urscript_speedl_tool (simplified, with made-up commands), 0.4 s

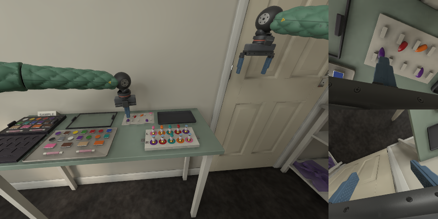R 430 136 622, 0 100 0, -100 0 7, 110. L -215 391 616, 0 100 0, 97 0 24, 0. Camera 433, 0 49 87, 100 0 0

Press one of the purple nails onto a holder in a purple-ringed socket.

right: speedl(in_tool([0.000, 0.000, 0.000, 0.00, 0.00, 0.00]), a=5)
right: rq_move(0)
left: speedl(in_tool([0.000, 0.001, 0.018, 0.00, 0.00, 0.00]), a=5)
left: rq_move(255)
